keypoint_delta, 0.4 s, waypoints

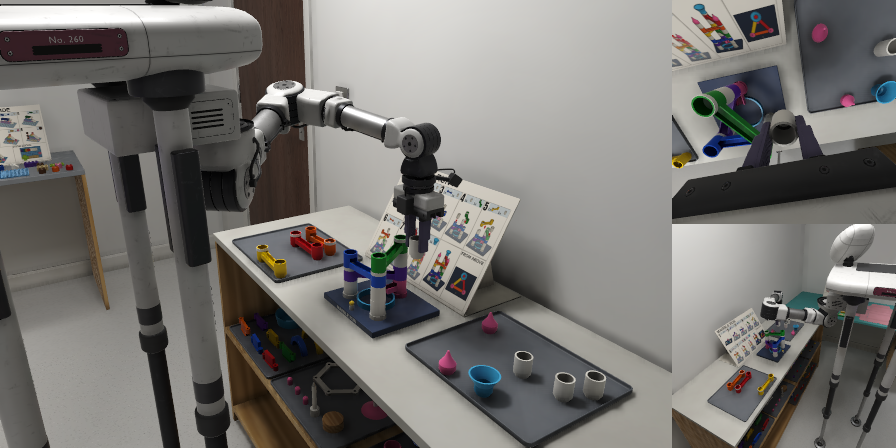R 166 457 1084, 1 100 0, 53 0 -85, 32. Base. Camera 662, -1 35 94, 100 2 0

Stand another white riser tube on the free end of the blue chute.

R393465593515499501480499497 B500500500
